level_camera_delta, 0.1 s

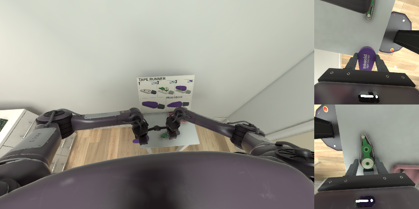R 91 769 228, 0 100 -1, -19 1 98, 50. L -88 730 187, 0 100 0, 19 0 -98, 52. Base. Head -6 57. Camera 790, 0 84 54, 100 0 0

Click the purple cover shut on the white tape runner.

R500498500500500500502 L502500501500500500487
